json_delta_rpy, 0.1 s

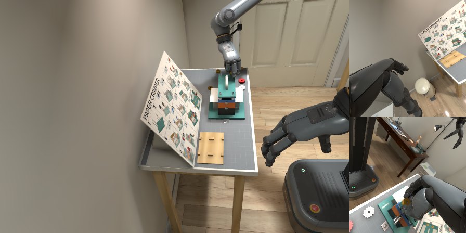R 567 -171 944, 0 1 -100, -33 94 1, 17, tips 16 29 123, 25 63 124, 6 62 124, -13 41 59. L 479 427 1159, 0 -1 -100, -100 -1 0, 96, tips 17 13 122, 29 -106 123, 6 -107 125, -18 -107 121. Base. Camera 643 778 1609, 17 -70 -69, -99 -10 -14

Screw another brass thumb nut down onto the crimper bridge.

{"right": {"position": {"x": -0.7, "y": 0.2, "z": -0.8}, "rotation": {"roll": 1.4, "pitch": 0.0, "yaw": -10.7}, "grip": 0.03, "thumb": {"thumb_x": 0.3, "thumb_y": 0.6, "thumb_z": -1.0}}}
